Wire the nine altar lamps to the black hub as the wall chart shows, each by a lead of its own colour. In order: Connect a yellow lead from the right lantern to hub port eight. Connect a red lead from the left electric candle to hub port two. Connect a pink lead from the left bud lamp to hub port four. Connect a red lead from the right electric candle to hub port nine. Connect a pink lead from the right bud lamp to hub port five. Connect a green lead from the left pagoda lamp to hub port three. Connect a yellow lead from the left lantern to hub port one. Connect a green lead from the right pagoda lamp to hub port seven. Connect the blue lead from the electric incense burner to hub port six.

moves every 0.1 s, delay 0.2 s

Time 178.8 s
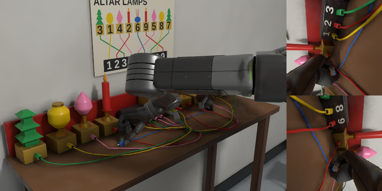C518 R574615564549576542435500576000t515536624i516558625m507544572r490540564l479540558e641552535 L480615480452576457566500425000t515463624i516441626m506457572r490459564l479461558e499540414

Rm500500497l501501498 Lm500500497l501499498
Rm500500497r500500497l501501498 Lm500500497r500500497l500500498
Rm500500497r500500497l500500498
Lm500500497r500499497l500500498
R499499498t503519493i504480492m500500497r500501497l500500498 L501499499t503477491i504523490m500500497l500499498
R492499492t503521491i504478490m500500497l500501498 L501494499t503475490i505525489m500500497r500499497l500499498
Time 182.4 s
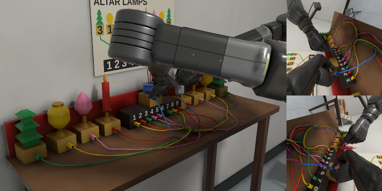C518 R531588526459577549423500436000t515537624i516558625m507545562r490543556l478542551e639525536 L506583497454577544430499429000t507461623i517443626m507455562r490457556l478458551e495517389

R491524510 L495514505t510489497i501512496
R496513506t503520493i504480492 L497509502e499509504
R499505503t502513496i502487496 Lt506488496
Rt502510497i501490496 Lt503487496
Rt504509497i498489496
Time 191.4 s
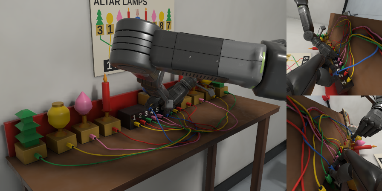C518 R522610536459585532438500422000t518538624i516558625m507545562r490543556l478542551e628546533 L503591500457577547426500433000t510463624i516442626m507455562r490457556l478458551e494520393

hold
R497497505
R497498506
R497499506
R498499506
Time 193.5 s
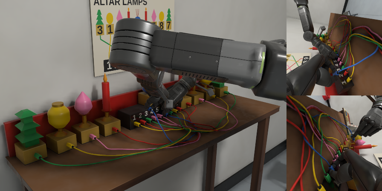C518 R521610537459585533438500422000t516537624i516558625m507545562r490543556l478542551e628546532 L503591500457577547426500433000t510463624i516442626m507455562r490457556l478458551e494520393

Rt498514495i503484494
R501497499t501500500i500500501
Rt500499500i500501500
R501495499t500499500i500501500
R500488500t499499500i500501499 Lt506487496
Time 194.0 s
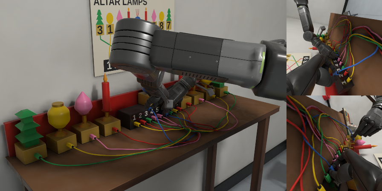C518 R521610537459585533438500422002t517535624i516559626m507545562r490543556l478542551e628546533 L503591500457577547426500433000t510463624i516442626m507455562r490457556l478458551e494520392

R501478500t499498499i499502499e501486503 L502499500
R508467497t499497499i499503499e509476506 L503498503
R518461493t499496500i499503500m500499505r500498504l501498502e519469509 L505497506
R530460490m500499504r500499504l501497503 L508495512
R539465491i500501500m499499508r500498507l501498505 L512495517
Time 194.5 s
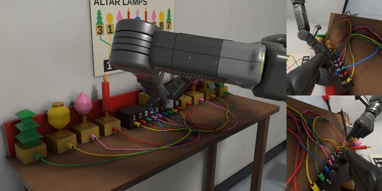C518 R523599536459585533438500422006t516532623i515562625m507545563r490543556l478541551e631538535 L504590501457577547426500433000t512463624i516442626m507455562r490457556l478458551e495520394

R545471499m499500504r500500504l500499503 L516493524t503486496i501512496
R547475508l500500502 L519493529
R548481518m500499504r500500502l500500502e548493505 L521492533
R547485523e546497502 L521492534
R543490525r500500502l500500502e541500500 L520491532
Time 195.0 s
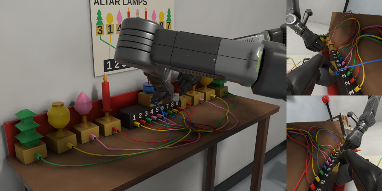C518 R543586536458585533438500422008t515530624i515564625m506543570r490541563l479539556e652529539 L511588513457577547426500432000t511463625i516442626m507455562r490457556l478458551e497521405

R537493524m500501502r500500502l500500502 L518491529
R529497520 L515494522
R520497516r500499501 L510495516
R510498509r500499501 L505497508
hold
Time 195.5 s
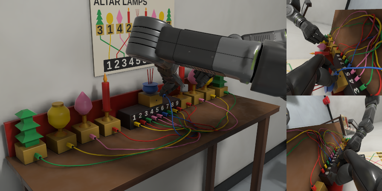C518 R560583547458585533438500422008t515530624i515564625m506543574r490541566l478539559e668530538 L519585526457577547426500432000t511463625i516442626m507455562r490457556l478458551e502520417

hold
hold
Lt502486495
hold
hold
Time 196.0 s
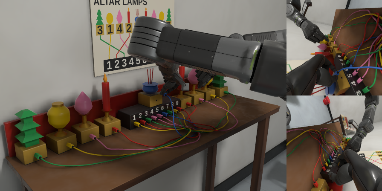C518 R561583548459585533438500422008t515530624i515564625m506543574r490540566l478539559e668530538 L519585527457577547426500432000t511463624i516442626m507455562r490457556l478458551e502520418

hold
hold
L499499498
R499498498 L498499498
hold
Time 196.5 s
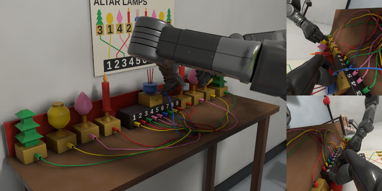C518 R561583548459585533438500422008t515530624i515564625m506543574r490540566l478539559e668530538 L519585527457577547426500433000t510463624i516442626m507455562r490457556l478458551e502520418

hold
hold
hold
L500505499498494498500
L500512500495488495500
L500518501494487494500
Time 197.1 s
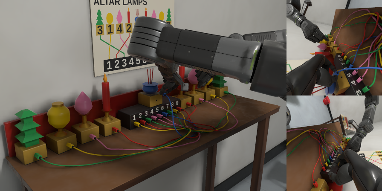C518 R560583548459585533438500422008t515530624i515564625m506543574r490540566l478539559e668530538 L519586527456577546428500431000t510463624i516442626m507455562r490457556l478458551e502521418

L499518502495490495500
L497515503497494498500
L495510504
hold
hold
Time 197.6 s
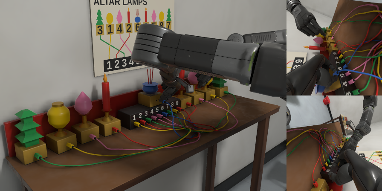C518 R560583548459585533438500422008t515530624i515564625m506543574r490540566l478539559e668530538 L518594528455583534438499421000t510462624i516442626m507455562r490457556l478458551e504525423

L500499499
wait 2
L499499500
L498499500
L497499501
L498499501
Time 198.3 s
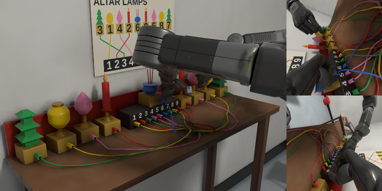C518 R560583548459585533438500422008t515530624i515564625m506543574r490540566l478539559e668530538 L517594529455583534438499421000t510462624i516442626m507455562r490457556l478458551e505526424

L498499501e502498503
L498498501e502497503
L498498500
Lt505486496i503514495
Lt505483495i503517494
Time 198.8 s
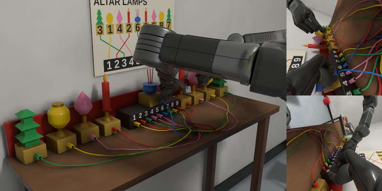C518 R561583548459585533438500422008t515530624i515564625m506543574r490540566l478539559e668530538 L516594530455583534438499421000t510463624i516442626m507455562r490457556l478458551e505525424

Lt505481493i503519492
Lt504487496i501512496
Lt505481493i503518493
L499499500t506477491i504521491
L498499500t504484495i502514495
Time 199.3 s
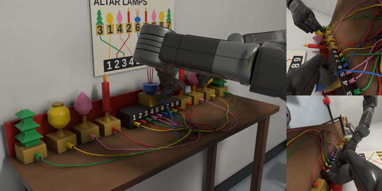C518 R561583548459585533438500422008t515530624i515564625m506543574r490540566l478539559e668530538 L516594530455583534438499421000t510463624i516442626m507455562r490457556l478458551e505525424

L498499501t505483494i502516494
L497499501t505480492i503519492
L496500502t506477491i503521491
L496500502t506474489i503524489
L495500503t506471487i503526487
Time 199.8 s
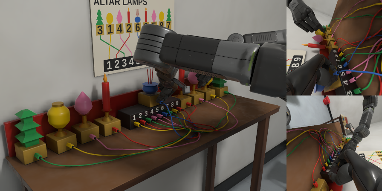C518 R561583548459585533438500422008t515530624i515564625m506543574r490540566l478539559e668530538 L515594530455583534438499421000t511462624i518443626m507455562r490457556l478458551e505525425

L494499503t507469485i505529485
L493499504i505529486
L493499504i504528486
Lt507470486
L496499501
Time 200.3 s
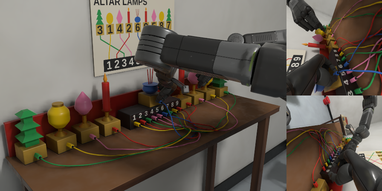C518 R561583548459585533438500422008t515530624i515564625m506543574r490540566l478539559e668530538 L514594531456583534438499421000t511462624i517443626m507455562r490457556l478458551e506526426

L497500499
L499500498
L501499497
L502499497
hold
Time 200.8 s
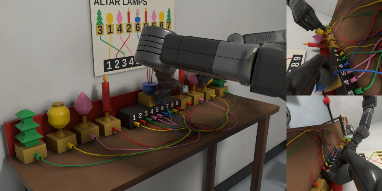C518 R560583548459585533438500422008t515530624i515564625m506543574r490540566l478539559e668530538 L514594532455583534438499421000t510462624i517443626m507455562r490457556l478458551e506526425

Lt508473488i504526488
Lt509471487i505528486
Lt509473488i504526488
L501498498t508481493i503518493
Lt507485495i502514495
Lt507485495
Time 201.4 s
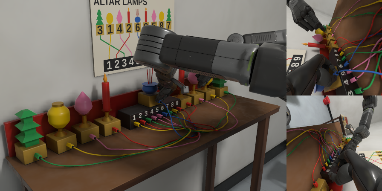C518 R560583548459585533438500422008t515530624i515564625m506543574r490540566l478539559e668530538 L514594531455583534438499421000t509462624i516442626m507455562r490457556l478458551e506526425

Lt507482494i502518493
Lt507485495i502515494
hold
Lt503492498i501508498
L500498498t499500500i501500500
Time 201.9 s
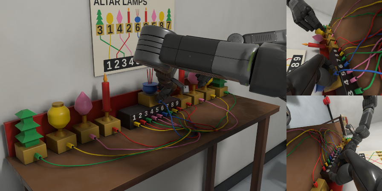C518 R560583548459585533438500422008t515530624i515564625m506543574r490540566l478539559e668530538 L515594531455583534438499421000t510462624i516442626m507455562r490457556l478458551e506526425

L500497498t500501500i500499500
Lt500502500i499499500
R500497499 L500492499t501502500i500499500
R500494499 L500484499t501503500i500498500
R500493499 L501477491t502506500i499495499m500501504r500502503l500501503
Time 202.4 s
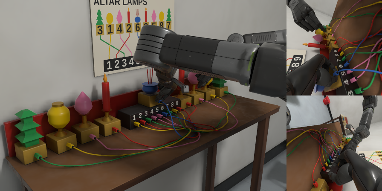C518 R561583548459585533438500422008t515530624i515564625m506543574r490540566l478539559e668530538 L515594531455583534438499421002t509464624i516439626m507455562r490457556l478458551e505525425

R500496498 L502475477t503505500i499496499r500503504e492481481
R500500498 L501477458t504504500i500498499m500501508r500502507l501502506e485479464
R500503497 L500481441m500500505e481480449
R502498496501504500500 L497479431500497500500i500501500r500501503l500500503
R505486492502512501500 L494472430501492500500t501500500m500500502r500500502l500500502
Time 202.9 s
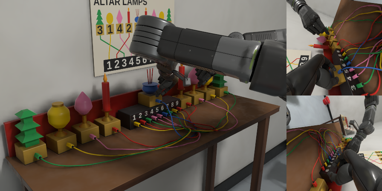C518 R561582548459585533438500422008t515530624i515564625m506543574r490540566l478539559e668530538 L515584521455583534438499421010t513470624i515435625m507456568r490460561l478460556e500517412

R508474488503519501500 L492466437501487501500m500500502r500500502l500500502
R511466485503524502500 L492464449501485502500r500500502
R511463484503525502500e512456490 L492464460500483503500m499500502r500500502
R510463485503525502500e508461490 L491467469500483503500m499500502e503484476
R509465486503524501500e503470492 L491470476500484502500e504485483
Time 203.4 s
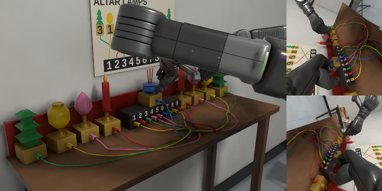C518 R564573544467583545420502440008t515530624i515564625m506543574r490540566l478539559e675518536 L511570493449581528452500413010t515470624i515436626m507456572r490460565l478461559e496512386

R508468488503521501500e501482495 L492473482501486502500m500500502e505484488
R507473490502518502500e498486496 L494479486500489501500m500500501
R505479493502514501500 L495484490500491501500
R504484495501510501500 L496488493500493501500
R502492497 L498493496
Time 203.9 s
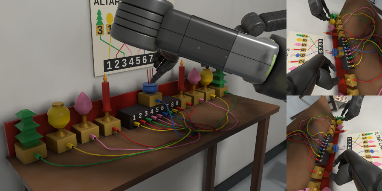C518 R568558539483580558405501470008t515530624i515564625m506543574r490540566l478539559e675508533 L507558482441579516473499404009t515470624i515436626m506457574r490460566l478461559e497505380

R501496498
hold
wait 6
R501499500 L501499500
hold
hold
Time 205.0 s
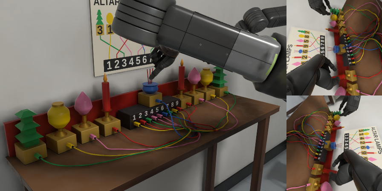C518 R569555538486579559403501476008t515530624i515564625m506543574r490540566l478539559e675507533 L506556481440579514477499403009t515470624i515436626m506457574r490460566l478461559e498505380

R501499499
L501499499
hold
R501499499
hold
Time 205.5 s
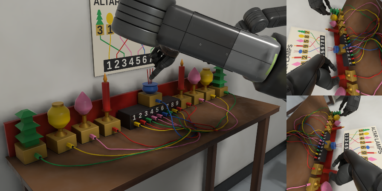C518 R569555539486579559403501476008t515530624i515564625m506543574r490540566l478539559e675507533 L506556481440579514477499403009t515470624i515436626m506457574r490460566l478461559e498505381

hold
hold
hold
hold
hold
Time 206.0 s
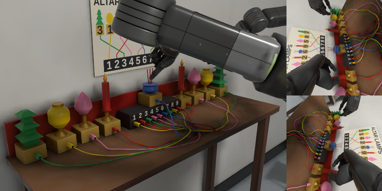C518 R569556539486579559403501476008t515530624i515564625m506543574r490540566l478539559e675507533 L506556481440579514477499403009t515470624i515436626m506457574r490460566l478461559e498505381

done
